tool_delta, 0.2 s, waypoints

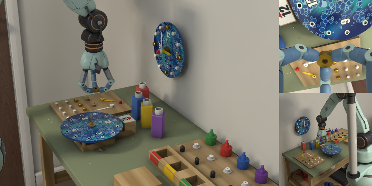R -145 641 1453, 0 100 1, -95 0 30, 20, tips 0 -19 132, 15 8 132, -15 8 132. Base. Camera 779, 0 41 91, 100 -1 0

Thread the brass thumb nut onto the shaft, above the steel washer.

R548488500501501470485t500506496i490494493m510495493 B500500500
